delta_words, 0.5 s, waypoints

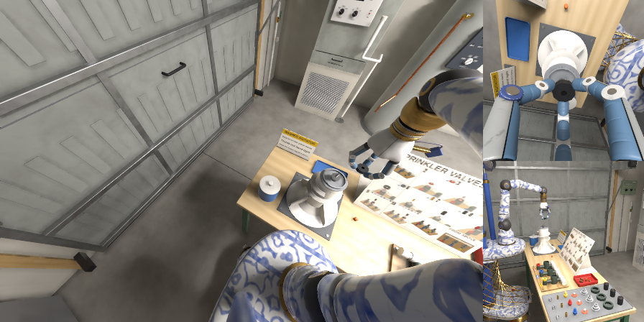R 373 417 265, 1 100 0, -77 0 -64, 28, tips 0 -22 146, 19 11 146, -19 11 146. Base. Camera 1483, 0 82 57, 100 0 0

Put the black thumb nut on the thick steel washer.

R left 36 down 15 away 17 ccw 7 close 15t500503498i494497497m506498498
